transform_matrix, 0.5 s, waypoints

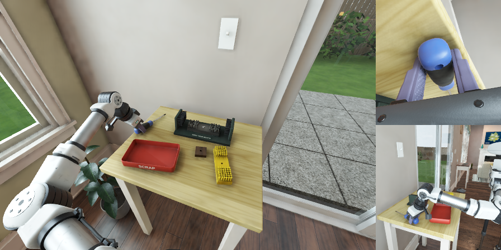R 875 61 16, 27 -33 -90, 77 64 0, 33. Base. Head -14 38. Camera 253 -21 501, 76 -19 -62, -25 -97 0
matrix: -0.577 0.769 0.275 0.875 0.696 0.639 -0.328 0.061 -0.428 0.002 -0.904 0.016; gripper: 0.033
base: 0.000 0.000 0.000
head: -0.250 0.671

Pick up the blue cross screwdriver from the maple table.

matrix: -0.581 0.766 0.274 0.867 0.696 0.642 -0.322 0.055 -0.422 0.003 -0.906 0.057; gripper: 0.031
head: -0.248 0.671
